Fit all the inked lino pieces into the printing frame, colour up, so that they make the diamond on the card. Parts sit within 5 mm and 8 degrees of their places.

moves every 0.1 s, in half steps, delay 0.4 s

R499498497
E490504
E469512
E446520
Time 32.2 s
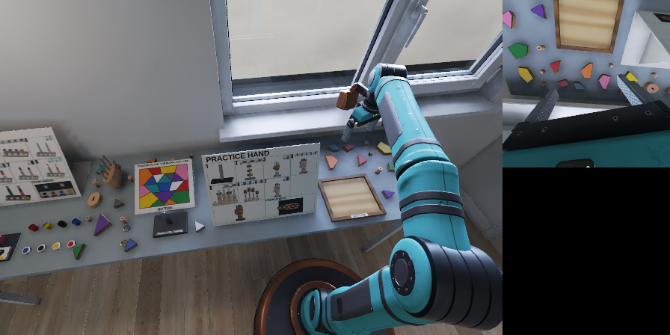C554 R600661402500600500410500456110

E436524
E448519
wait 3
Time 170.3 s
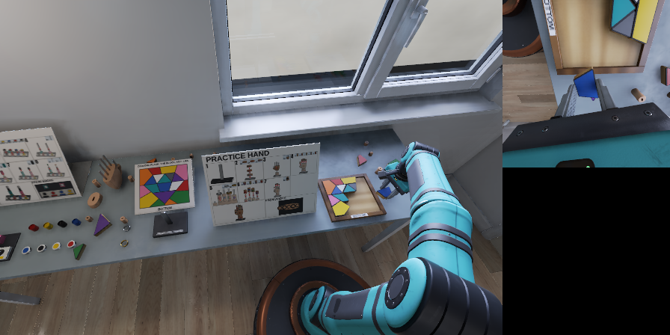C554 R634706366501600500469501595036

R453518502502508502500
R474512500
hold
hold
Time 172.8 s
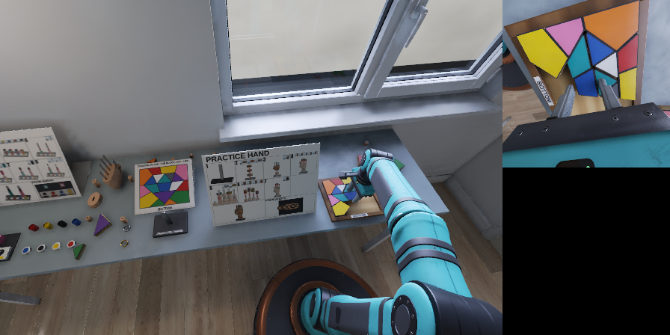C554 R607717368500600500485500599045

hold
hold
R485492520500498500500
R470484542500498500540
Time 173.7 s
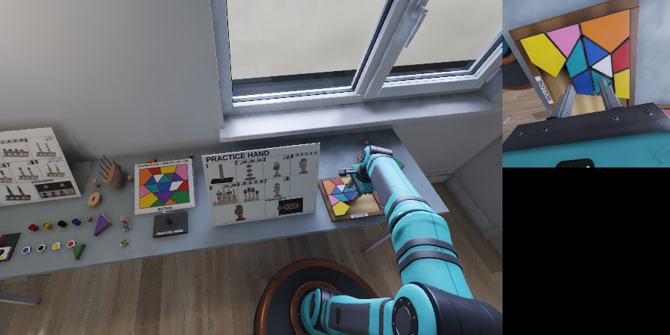C554 R605714371500600500485500599049

R415496626502530502500
R418500624
R421506620500506502500
R431510603500496502500
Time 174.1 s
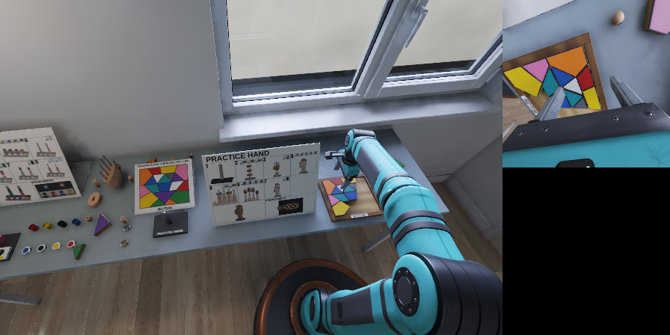C554 R594711388501600500495500600085

R440512587502492500500
R458510563502492502500
R470506542
R485502523
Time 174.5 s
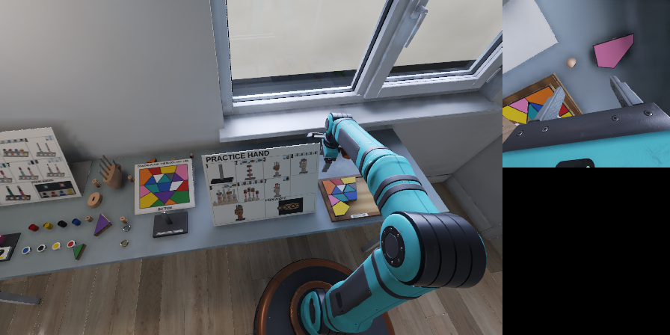C554 R578711411500600499507501600085

hold
hold
R498498498
hold
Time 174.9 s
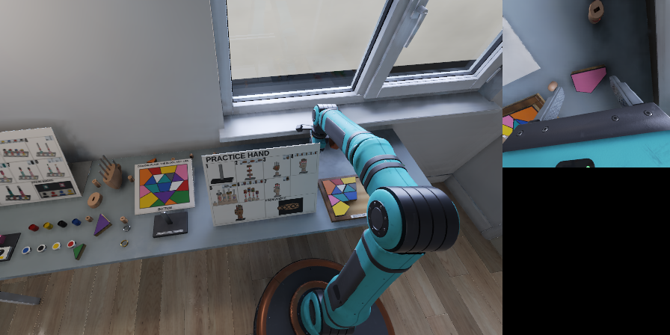C554 R572713422500600500503500600085

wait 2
R500510498
R500524498
R500532498
R500530498
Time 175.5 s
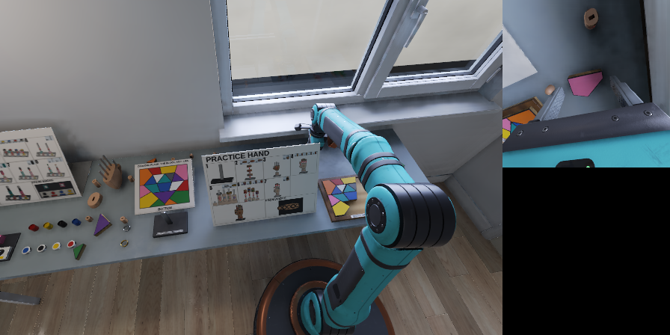C554 R571713423500600500503500600085

R500520498
R500512498
hold
hold
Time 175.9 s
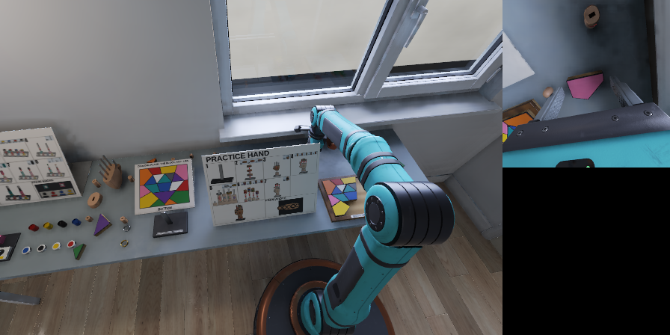C554 R571717423500600500503500600085

hold
R500498498500500498482
hold
hold
